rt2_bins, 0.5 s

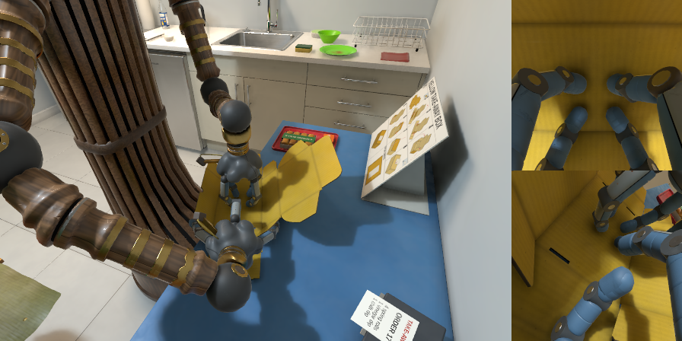R 536 -278 817, -38 81 -44, 92 39 -7, 195, tips 0 -122 174, 45 0 179, -2 107 180, 29 0 135. L 496 -162 801, 0 0 -100, -92 38 0, 39, tips 0 29 179, 29 0 179, 0 -30 179, -30 0 179. Base. Camera 802 -721 1408, -33 71 -62, 92 39 -3

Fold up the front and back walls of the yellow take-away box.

0 114 147 138 133 109 130 2 128 135 131 128 128 128 138 128 128 128 128 128 128 128 128 128 128 128 203 128 128 128 128 128 128 128 128 128 128 128 128 128 128 128
